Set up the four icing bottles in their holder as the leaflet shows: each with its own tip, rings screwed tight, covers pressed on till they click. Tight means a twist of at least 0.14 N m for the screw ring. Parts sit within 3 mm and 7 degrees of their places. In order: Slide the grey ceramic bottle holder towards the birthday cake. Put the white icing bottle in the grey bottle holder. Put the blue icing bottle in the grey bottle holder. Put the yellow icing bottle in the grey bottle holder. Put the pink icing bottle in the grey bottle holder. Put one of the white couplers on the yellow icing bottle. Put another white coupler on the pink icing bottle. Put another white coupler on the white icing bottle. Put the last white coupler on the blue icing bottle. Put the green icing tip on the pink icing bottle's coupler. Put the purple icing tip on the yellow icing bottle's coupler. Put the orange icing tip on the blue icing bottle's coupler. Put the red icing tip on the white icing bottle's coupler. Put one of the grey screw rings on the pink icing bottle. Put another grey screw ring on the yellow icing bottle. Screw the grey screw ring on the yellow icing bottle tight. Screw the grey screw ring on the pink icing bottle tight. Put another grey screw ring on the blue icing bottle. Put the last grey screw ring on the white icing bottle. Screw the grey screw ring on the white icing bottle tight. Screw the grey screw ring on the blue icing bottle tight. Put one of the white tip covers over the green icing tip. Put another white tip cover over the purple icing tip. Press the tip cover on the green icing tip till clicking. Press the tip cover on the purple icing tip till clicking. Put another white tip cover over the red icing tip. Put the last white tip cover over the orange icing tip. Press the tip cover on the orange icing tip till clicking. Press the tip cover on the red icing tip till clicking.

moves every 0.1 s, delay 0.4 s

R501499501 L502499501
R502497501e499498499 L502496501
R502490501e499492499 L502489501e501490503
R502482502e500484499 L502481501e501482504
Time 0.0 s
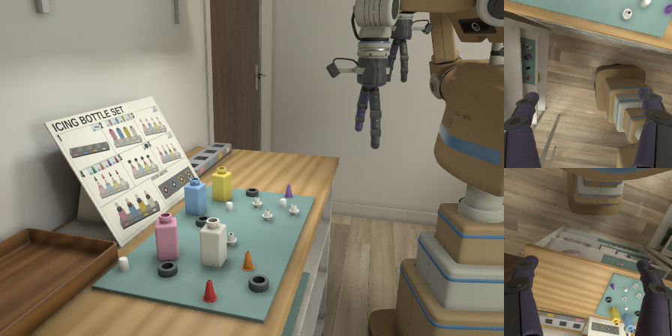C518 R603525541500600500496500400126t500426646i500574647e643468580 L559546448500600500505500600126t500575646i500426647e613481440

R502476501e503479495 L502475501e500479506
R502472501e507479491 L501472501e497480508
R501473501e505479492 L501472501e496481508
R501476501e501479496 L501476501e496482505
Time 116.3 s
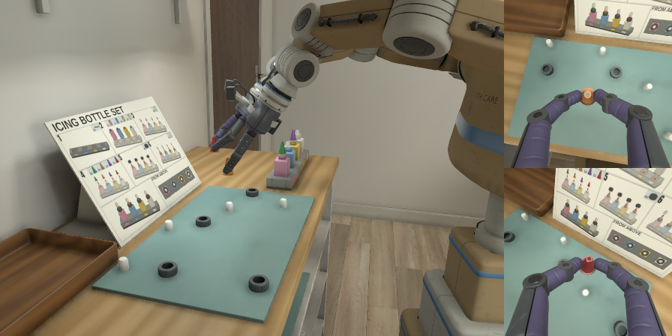C518 R482562499430571488483500599013t500485646i500515647e581500532 L491561456446584510517500598012t500514646i500486646e561493407

B487461430
B489464436
B491469444
B492474453
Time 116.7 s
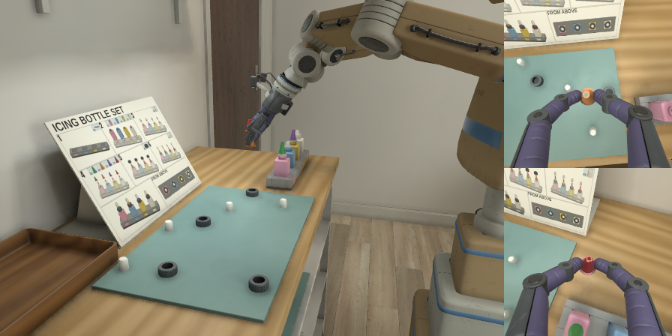C518 R510562559430571506509500600013t500485646i500515647e610500562 L507561515451584523542500591013t500514646i500485647e561493445

B494478461
B496484472
B497490482
hold
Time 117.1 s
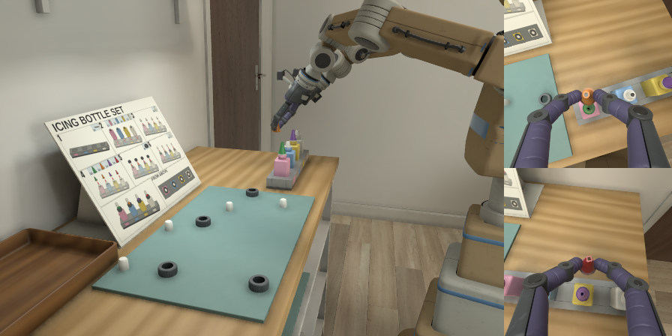C518 R532561589431571516523501597013t500485646i500515647e635501579 L523561546454584530555500584013t500514646i500485647e567493473

hold
hold
Li500507498
hold
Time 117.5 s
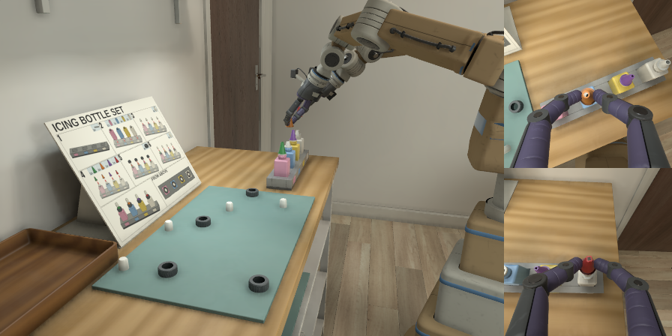C518 R543561600432571520529501596013t500485646i500515647e645501584 L531561558456584533560500580013t500514646i500485647e570493482

hold
hold
R501509500 L500508499499500502500
R500519501 L498517500498501504500
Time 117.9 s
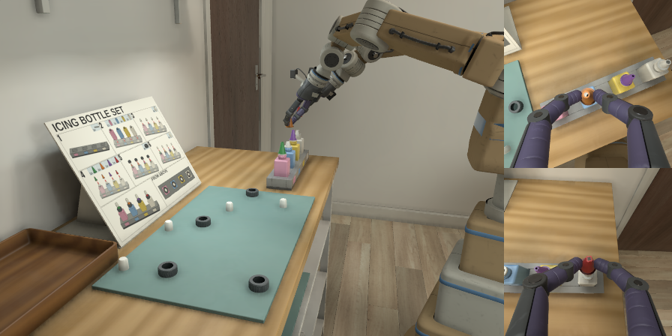C518 R542561599432571520529500596013t500485646i500515647e645501584 L530561557456584533560500580012t500514646i500486647e570493482

R500523501 L499522500
R501523499 L501524499
R502518498 L501520499
R503513499 L501514498
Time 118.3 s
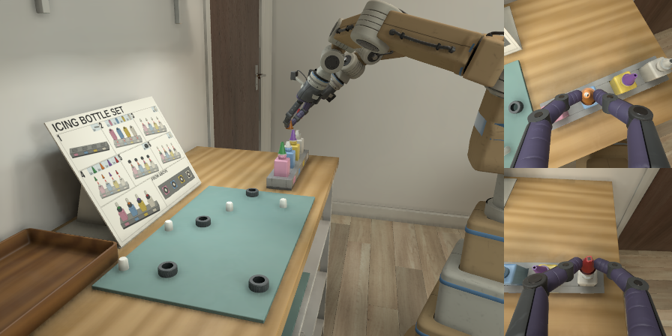C518 R542566600432571520529500596013t500485646i500515647e644503584 L530565557454583532560503580012t500514646i500486647e571496483

R503511499 L502511498
R502509499 L502509499
L501505499
R502500499
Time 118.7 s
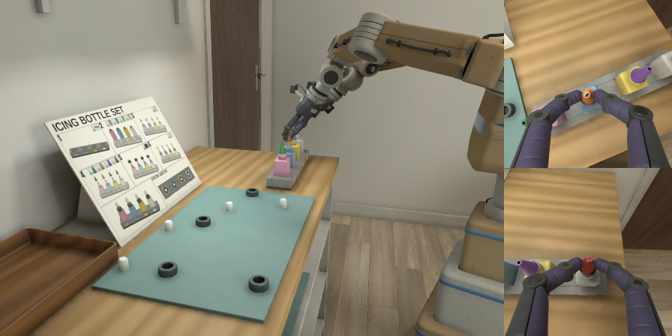C518 R541575600432571520529500596013t500485646i500515647e643509584 L529574557454583532560503580012t500514646i500486647e570501484

hold
hold
hold
hold
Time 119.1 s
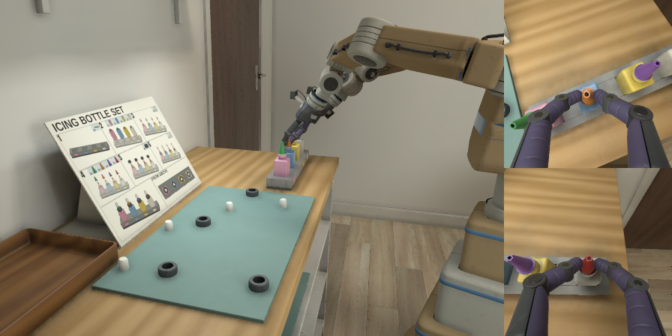C518 R541577600432571520529500596013t500485646i500515647e643511584 L529577557454583532560503580012t500515646i500486647e569503484

R502498500
R503498500
hold
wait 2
Rt500502500i500496499 Lt500498500i500503499
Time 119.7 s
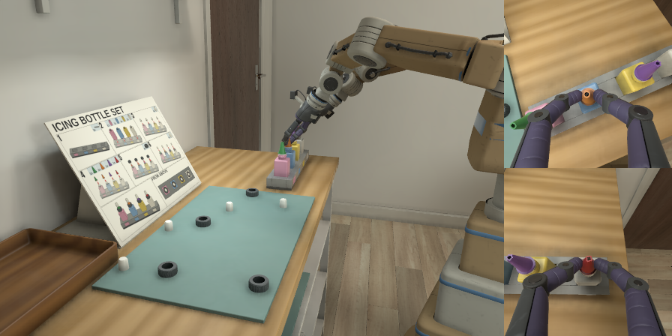C518 R541577600432571520529500596013t500485646i500515647e643511584 L529577557454583532560503580012t500515646i500486647e569503484

R502498499t500499500i500499500 L502498499t500499500i500501500
Rt500498500i500502500 Lt500502500i500498500
R502496499t500496500i500504500 L501497499t500504500i500496500
R502486499t500490500i500511500 L501490499t500511499i500489499
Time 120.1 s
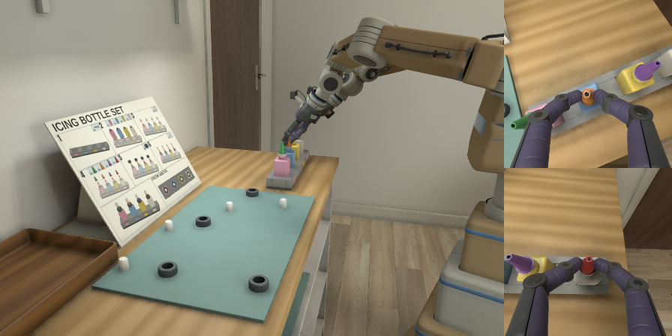C518 R542577600432571520529500596013t500485646i500515647e643511584 L529577557454583532560503580012t500515646i500486647e569503484

R504477497500499499500t500483500i500517500 L501482497t500517500i500482500
R510474490500495497500 L501477491499500498500i500485500
R515475482499490494500 L500475485498500496500i500491500
R518482479498488492500t500498500 L500480478496499493500
